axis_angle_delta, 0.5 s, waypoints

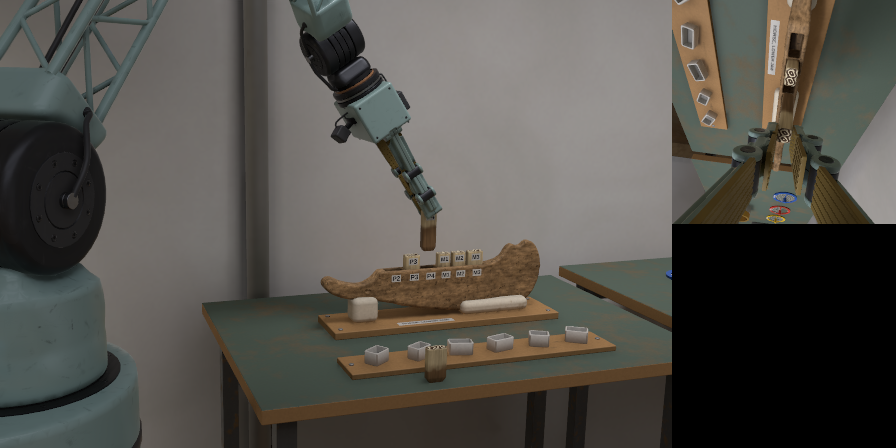R 714 603 230, 54 0 -84, 0 100 0, 17. Base. Camera 88 -853 516, 29 93 -20, 96 -30 1

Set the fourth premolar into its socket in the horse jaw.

position: 0.1 0.0 -3.4; rotation: 0.22 -0.97 -0.06 0.4; gripper: 0.0
base: 0.0 0.0 0.0
